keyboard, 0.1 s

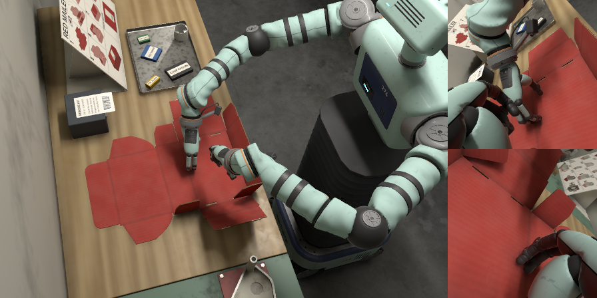R -21 1202 719, -1 100 0, -6 0 -100, 48, tips 11 8 104, 19 69 105, 4 68 105. L 61 1094 630, -3 100 1, 65 3 -76, 28, tips 13 -11 91, 13 -68 91, 5 -36 63. Base. Camera 1216, 5 85 53, 100 -6 0

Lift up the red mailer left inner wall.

R> x1 L> d16 s16 i1 q6 j2 x1
